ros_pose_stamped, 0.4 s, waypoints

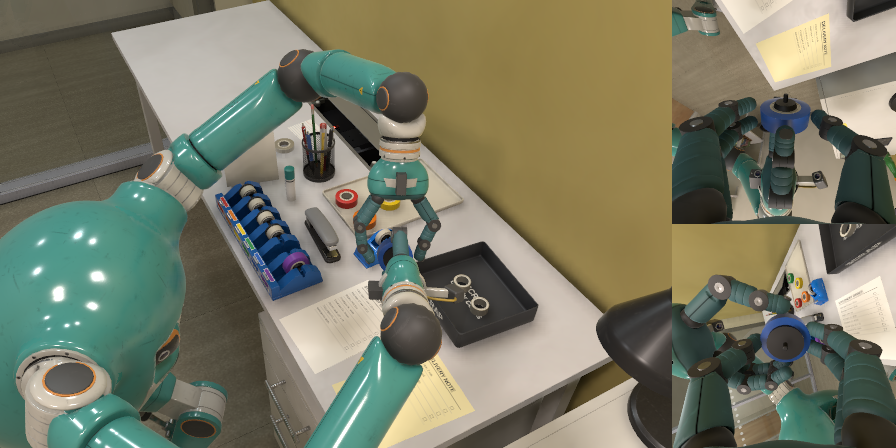R 536 28 296, -9 92 -39, 3 -39 -92, 46, tips 0 -31 145, 12 32 147, -12 32 147. L 533 38 299, 2 -41 -91, 99 12 -3, 60, tips 0 39 145, 12 -38 147, -12 -38 146. Base. Camera 522 -652 985, -8 73 -68, 99 11 0
right_pose: {position: {x: 0.5357, y: 0.0284, z: 0.2960}, orientation: {x: -0.833, y: -0.036, z: 0.032, w: 0.552}}
right_gripper: {position: 0.0458}
right_thumb: {thumb_x: 0.0000, thumb_y: -0.0313, thumb_z: 0.1451}
right_index: {index_x: 0.0115, index_y: 0.0315, index_z: 0.1466}
right_middle: {middle_x: -0.0115, middle_y: 0.0316, middle_z: 0.1466}
left_pose: {position: {x: 0.5334, y: 0.0383, z: 0.2990}, orientation: {x: 0.645, y: 0.735, z: -0.148, w: 0.147}}
left_gripper: {position: 0.0602}
left_thumb: {thumb_x: 0.0000, thumb_y: 0.0392, thumb_z: 0.1453}
left_index: {index_x: 0.0115, index_y: -0.0381, index_z: 0.1467}
left_middle: {middle_x: -0.0115, middle_y: -0.0380, middle_z: 0.1465}
base: {forward: 0.0000, left: 0.0000, turn_left: 0.000}

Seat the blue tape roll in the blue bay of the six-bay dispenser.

right_pose: {position: {x: 0.5357, y: 0.0284, z: 0.2961}, orientation: {x: -0.832, y: -0.037, z: 0.031, w: 0.552}}
right_gripper: {position: 0.0311}
right_thumb: {thumb_x: 0.0000, thumb_y: -0.0093, thumb_z: 0.1385}
right_index: {index_x: 0.0115, index_y: 0.0144, index_z: 0.1426}
right_middle: {middle_x: -0.0115, middle_y: 0.0136, middle_z: 0.1417}
left_pose: {position: {x: 0.5342, y: 0.0383, z: 0.2981}, orientation: {x: 0.639, y: 0.742, z: -0.145, w: 0.140}}
left_gripper: {position: 0.0505}
left_thumb: {thumb_x: 0.0000, thumb_y: 0.0359, thumb_z: 0.1458}
left_index: {index_x: 0.0115, index_y: -0.0341, index_z: 0.1465}
left_middle: {middle_x: -0.0115, middle_y: -0.0339, middle_z: 0.1464}
base: {forward: 0.0000, left: 0.0002, turn_left: 0.000}
